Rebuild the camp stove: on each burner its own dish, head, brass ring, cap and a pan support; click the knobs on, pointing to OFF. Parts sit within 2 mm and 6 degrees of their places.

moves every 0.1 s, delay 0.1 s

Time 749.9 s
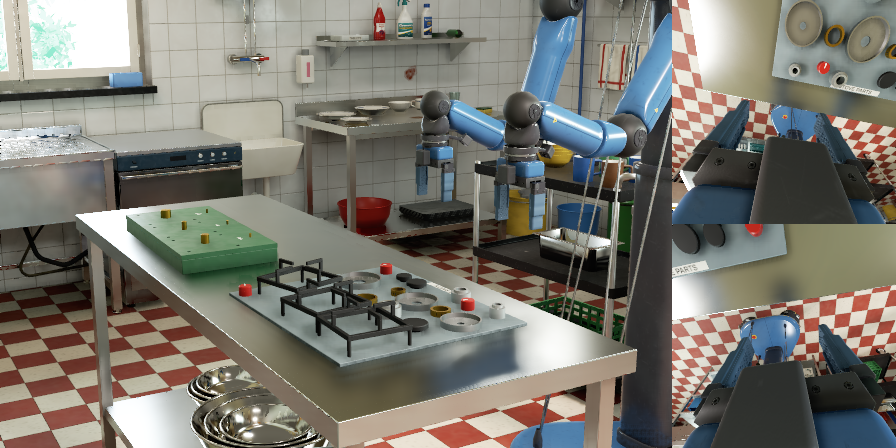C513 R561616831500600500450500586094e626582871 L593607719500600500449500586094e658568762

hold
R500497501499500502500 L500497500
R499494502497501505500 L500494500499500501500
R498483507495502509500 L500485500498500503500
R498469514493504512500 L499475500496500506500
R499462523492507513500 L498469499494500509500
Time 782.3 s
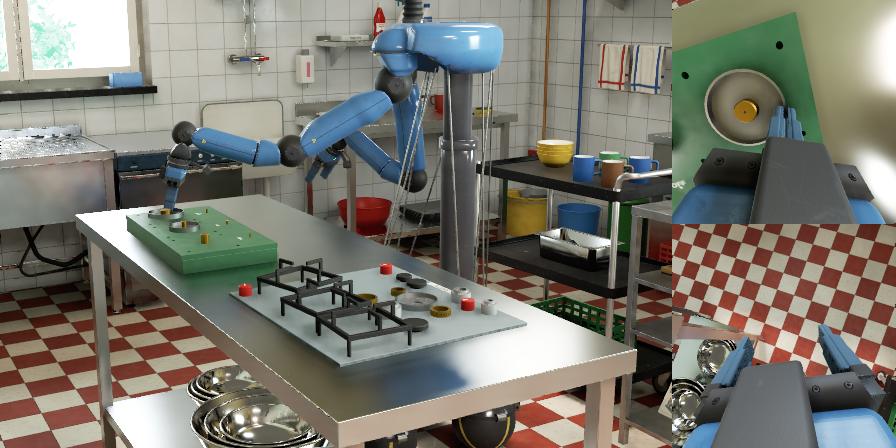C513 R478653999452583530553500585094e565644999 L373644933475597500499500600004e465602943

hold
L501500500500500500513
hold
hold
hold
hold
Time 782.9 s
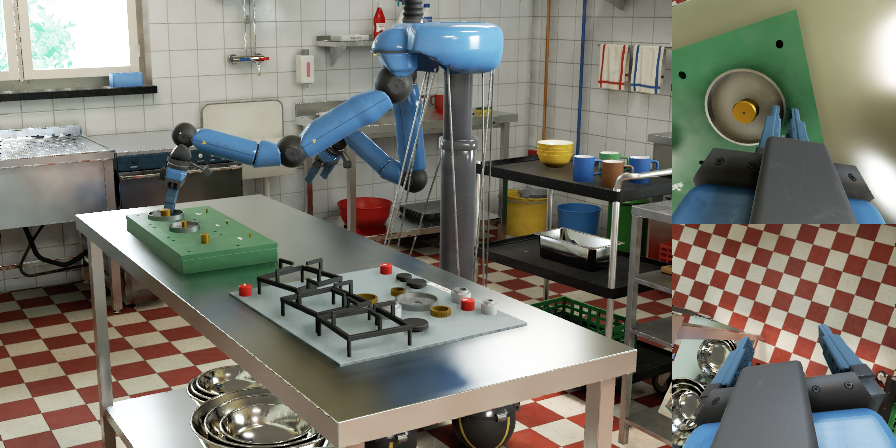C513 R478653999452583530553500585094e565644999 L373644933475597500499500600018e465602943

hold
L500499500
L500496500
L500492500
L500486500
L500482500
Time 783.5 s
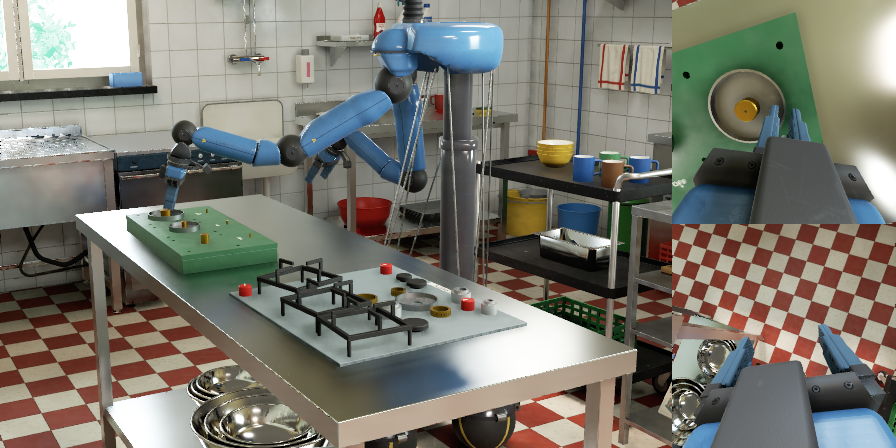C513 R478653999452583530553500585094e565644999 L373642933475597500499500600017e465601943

L500484500
L500489500
L500495500
hold
hold
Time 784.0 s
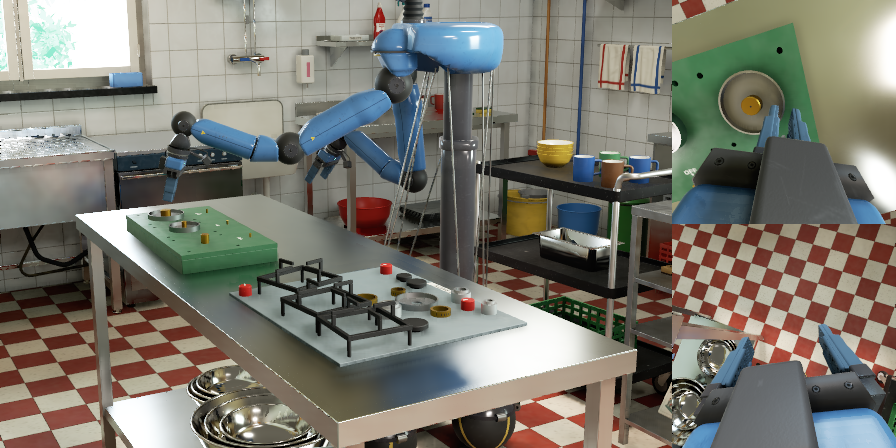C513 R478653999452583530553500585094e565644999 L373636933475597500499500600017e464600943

hold
B500501500
B497504500
B493510500
B488517501
B484524501
B479530501
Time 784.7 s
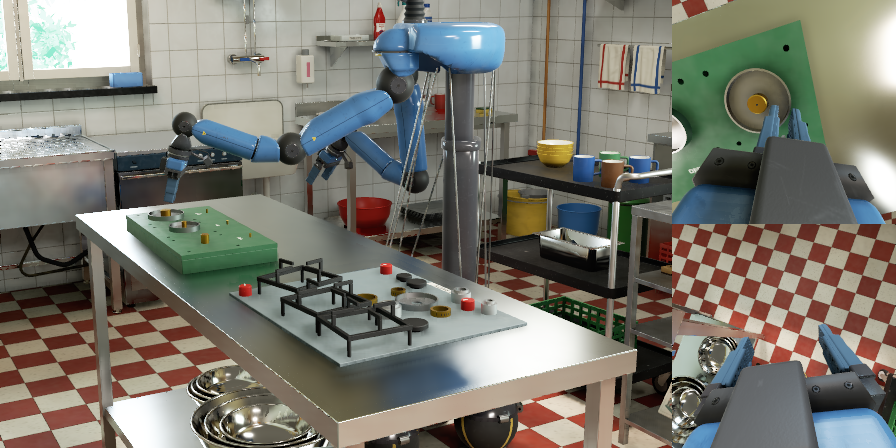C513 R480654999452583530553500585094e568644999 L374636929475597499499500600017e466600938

B476535501
B474538501
B472540501
B471542501
B471542501
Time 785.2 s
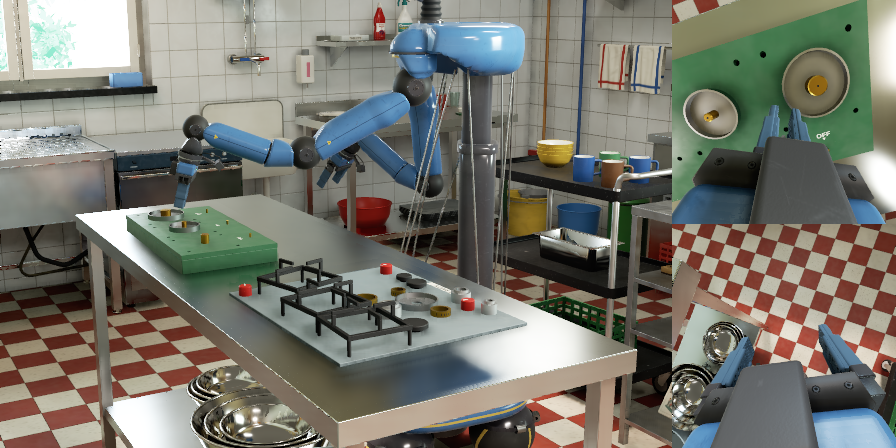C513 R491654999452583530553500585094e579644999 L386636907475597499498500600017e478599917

B472541501
B473539501
B476535501
B479531501
B483525500
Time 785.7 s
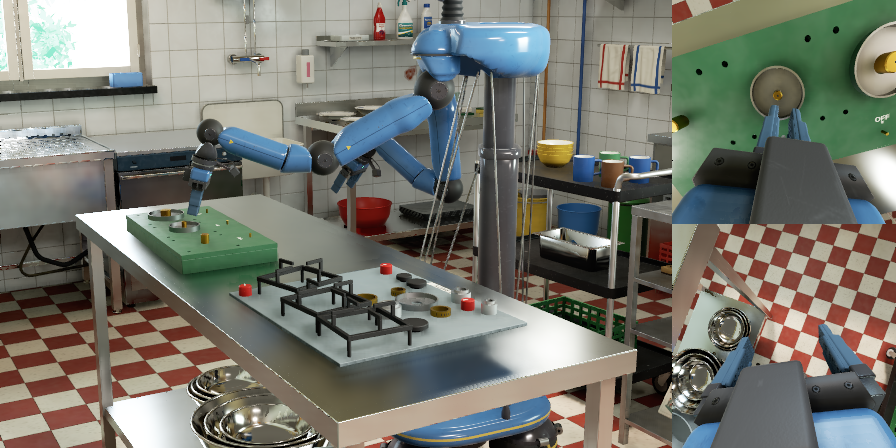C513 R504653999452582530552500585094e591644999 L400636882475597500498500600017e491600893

B487519500
B491512500
B496506501
hold
hold
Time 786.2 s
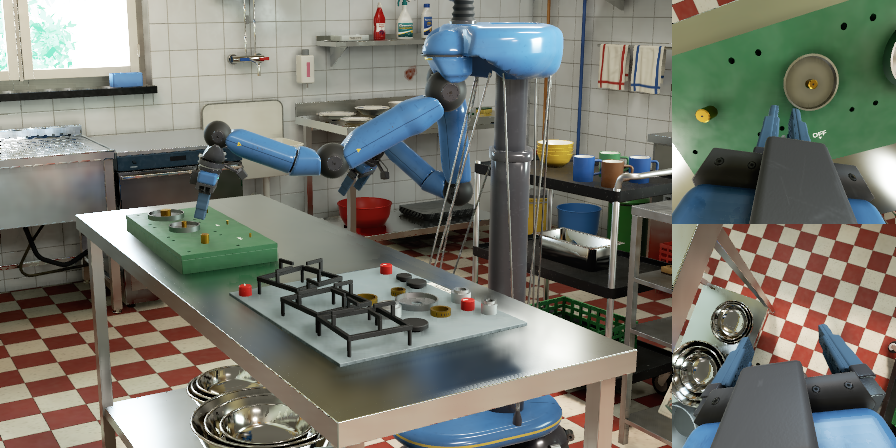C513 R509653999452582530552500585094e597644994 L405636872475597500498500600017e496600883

hold
hold
hold
L501499499
hold
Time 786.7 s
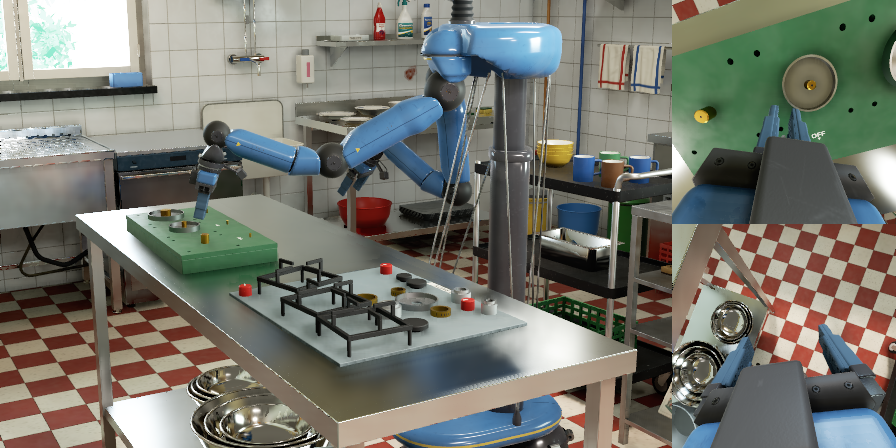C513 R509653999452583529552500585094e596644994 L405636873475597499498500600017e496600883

hold
L502500498500499500500
L506499494500498500500
L514499486500495500500
L521499478500492500500
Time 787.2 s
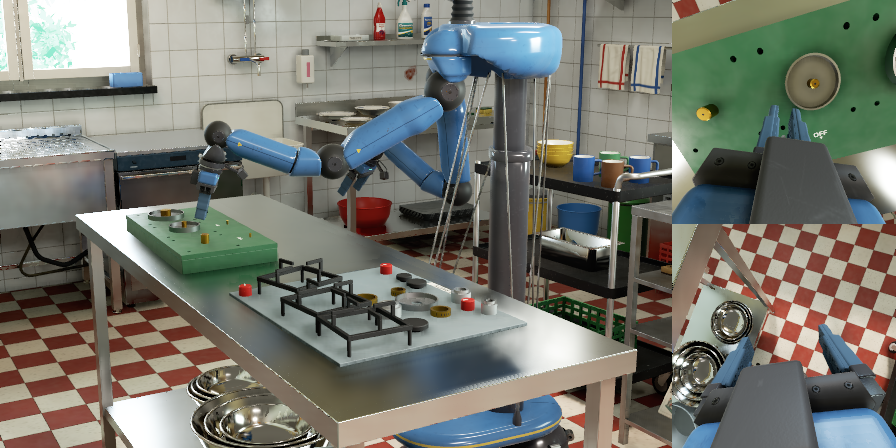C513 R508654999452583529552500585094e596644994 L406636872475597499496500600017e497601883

L529500469500489500500
L534500464500487500500
L537500461500486500500
L538500461500486501500
L538500461499485502500
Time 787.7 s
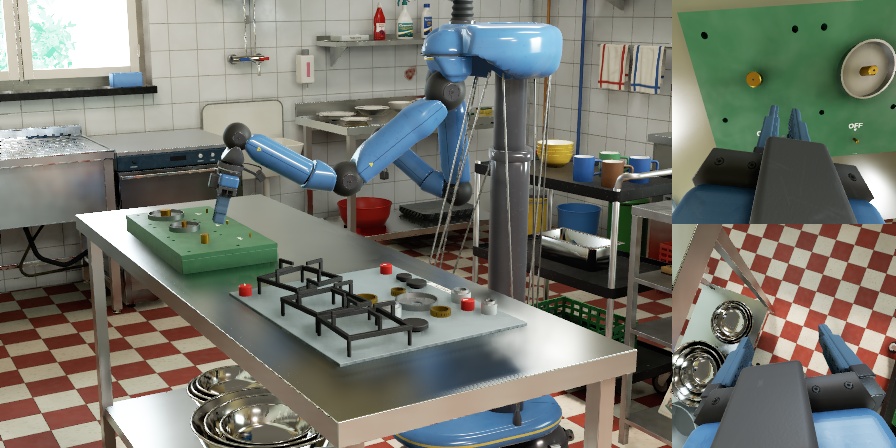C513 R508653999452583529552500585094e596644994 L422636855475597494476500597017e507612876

L537500461499485502500
L537500460499486503500
L537500460499486503500
L537500461499486502500
L537499461499486502500
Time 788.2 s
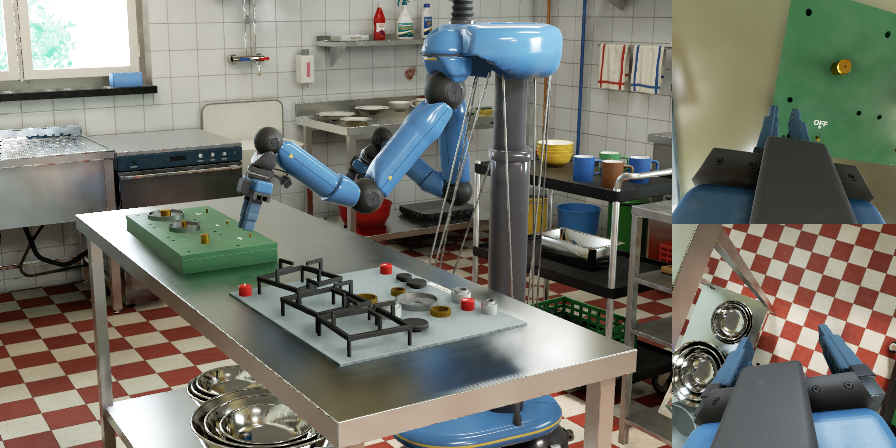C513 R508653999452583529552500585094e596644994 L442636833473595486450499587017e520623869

L538500461499486501500
L538500461499485501500
L537500461499485501500
L538500461500486500500
L538500461500486500500
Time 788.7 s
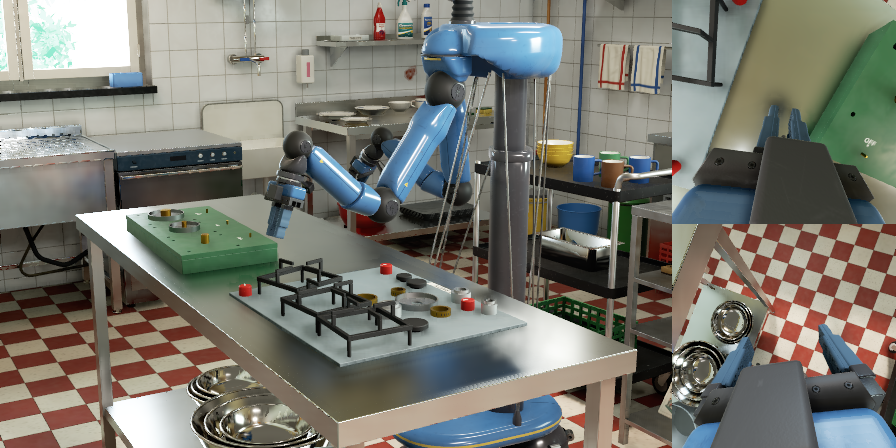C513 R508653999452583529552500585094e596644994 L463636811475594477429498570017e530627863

L538499461500486500500
L539499461500485500500
L538500462500485500500
L538500462500486499500
L538499462500486499500
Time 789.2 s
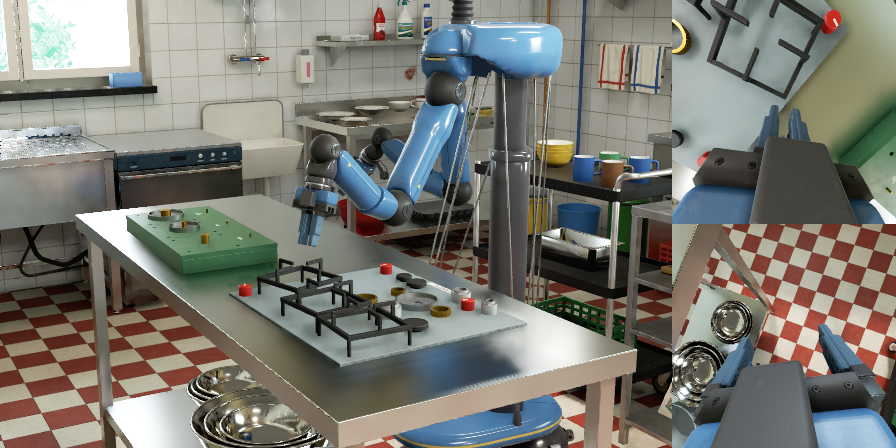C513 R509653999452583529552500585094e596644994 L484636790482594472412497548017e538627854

L539500462501486500500
L539500461501486500500
L539499462501485499500
L539500463502485498500
L538500462502486498500
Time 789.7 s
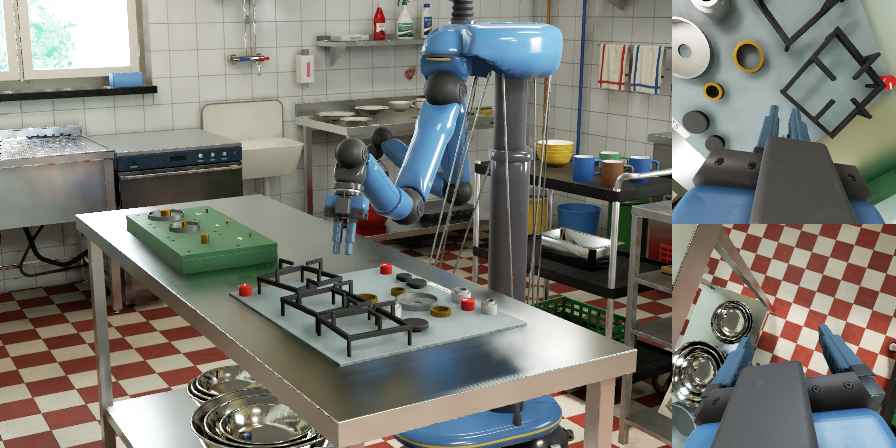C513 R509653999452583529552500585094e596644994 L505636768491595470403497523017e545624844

L538500462503486499500
L538501464503486499500
L537504465502486499500
L532513470502488499500
L524521477501491499500
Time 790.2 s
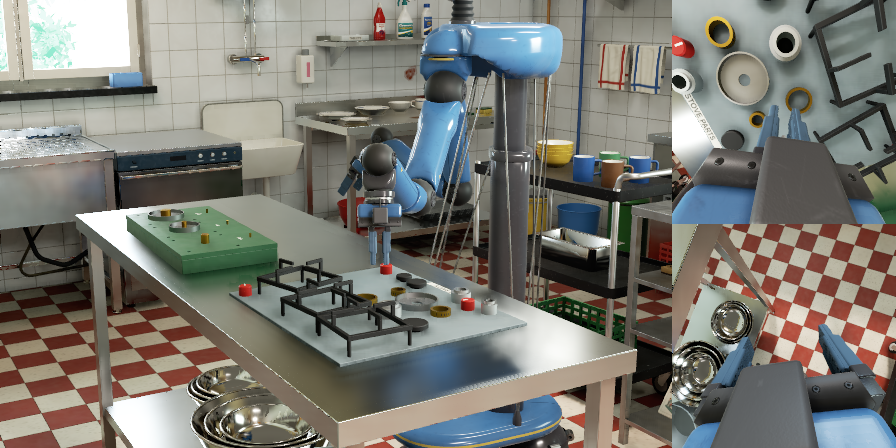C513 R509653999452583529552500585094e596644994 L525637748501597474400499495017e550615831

L515526486500495500500
L507525493499497500500
L502518498
L500509500
L500503500
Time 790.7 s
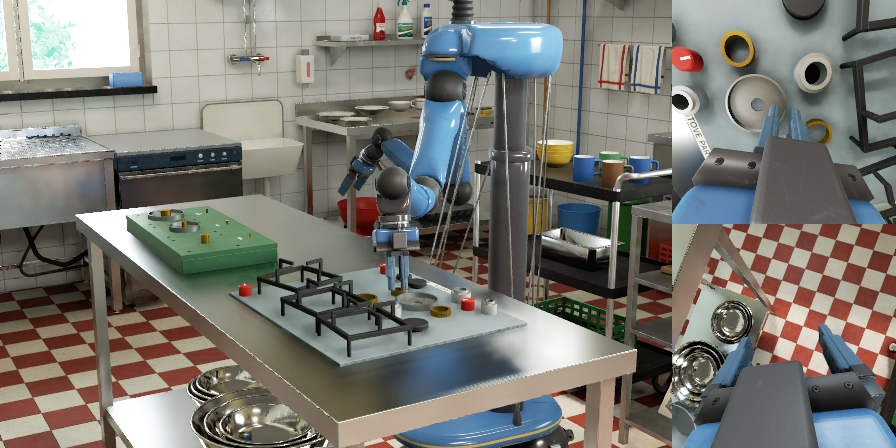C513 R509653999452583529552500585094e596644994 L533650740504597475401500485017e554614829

hold
L500500500
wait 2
L498502500
L497506499
L498508499
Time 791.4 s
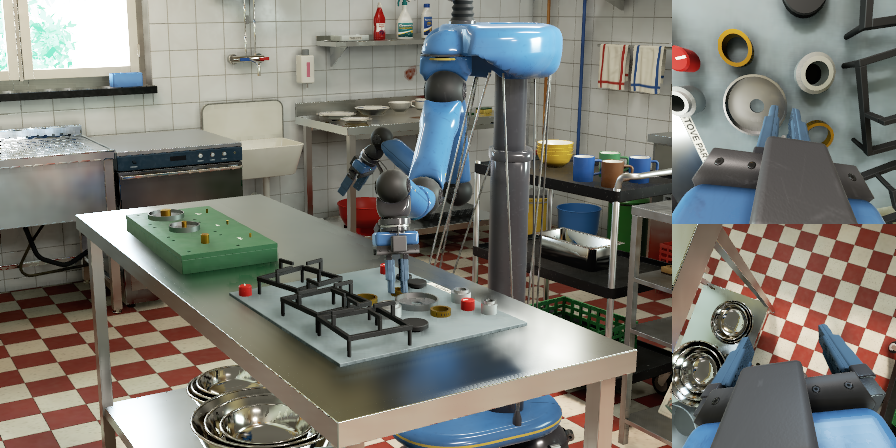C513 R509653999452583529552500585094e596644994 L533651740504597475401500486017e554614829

L499508500
L500508500
L500506500
L500504500
L500502500
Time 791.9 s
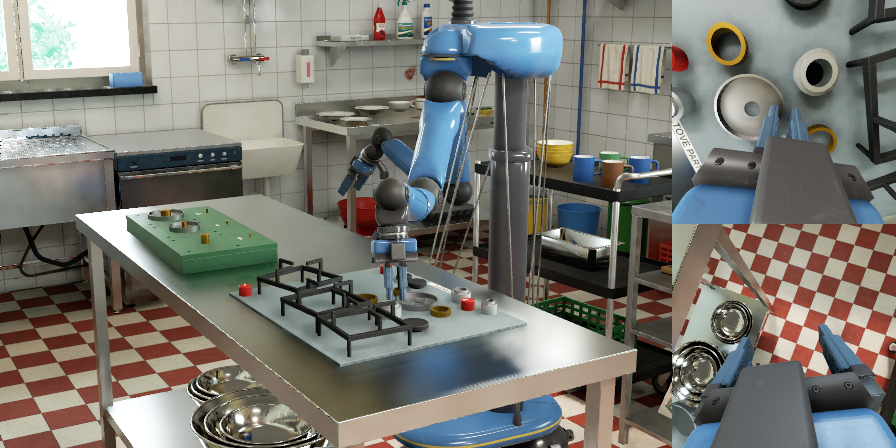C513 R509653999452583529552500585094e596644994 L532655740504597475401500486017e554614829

hold
hold
L500500500500500500483
hold
hold
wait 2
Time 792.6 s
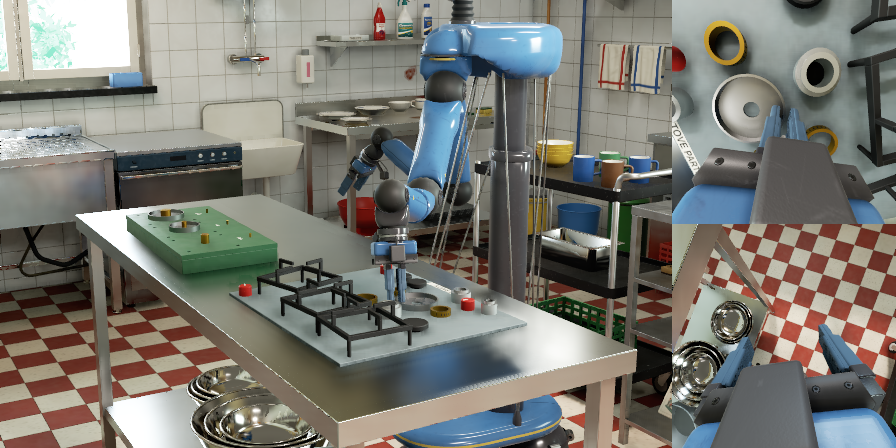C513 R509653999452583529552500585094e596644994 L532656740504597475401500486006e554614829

hold
L500496501
L500491501
L496481504500502500500
L489468509500504500500
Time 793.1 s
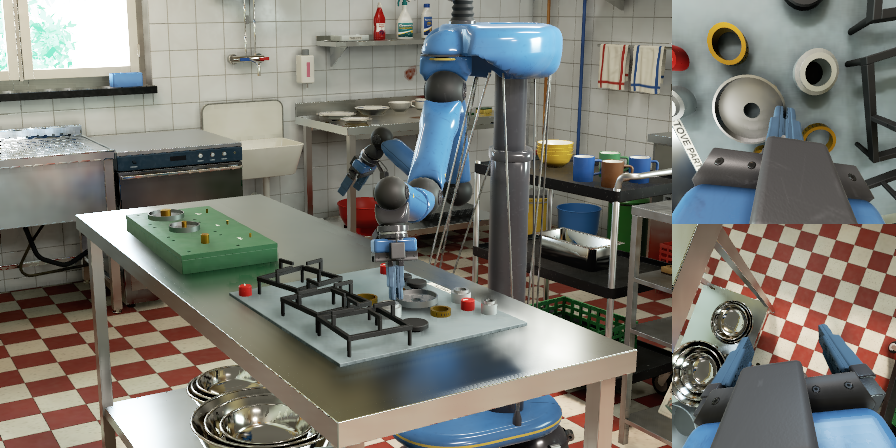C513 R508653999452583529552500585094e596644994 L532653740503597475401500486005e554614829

L481461516500505500500
L475462523499507500500
L468470528498510500500
L463481531498511501500
L461490533498512501500
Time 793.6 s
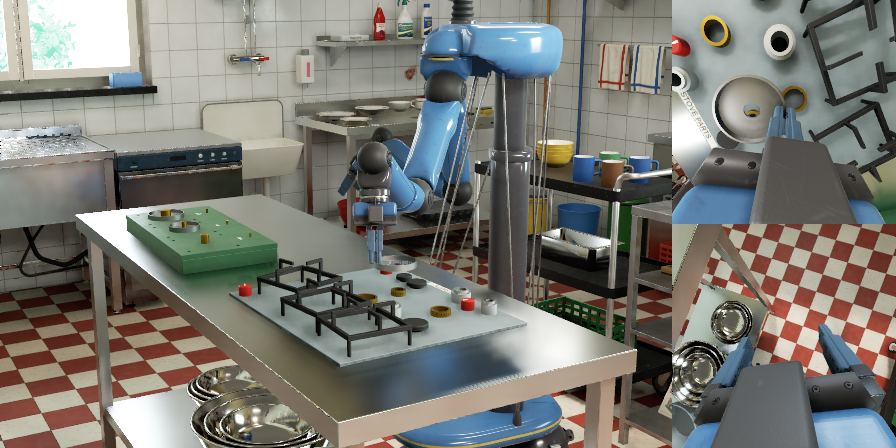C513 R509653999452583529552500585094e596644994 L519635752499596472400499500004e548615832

L460497535498512501500
L459500536498512501500
L459500535499512501500
L460499535499512500500
L460499535499512500500
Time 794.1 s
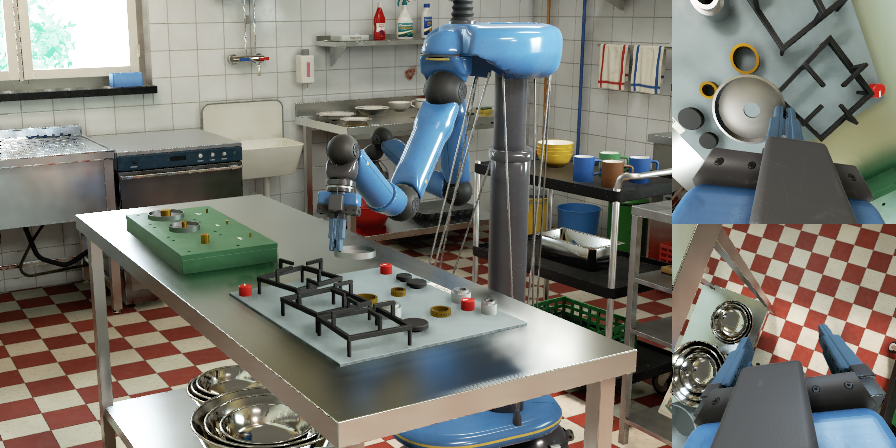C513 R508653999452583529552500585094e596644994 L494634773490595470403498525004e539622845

L460500536500512500500
L460500536501512500500
L460499536500512500500
L460499536500512500500
L460499536500512500500
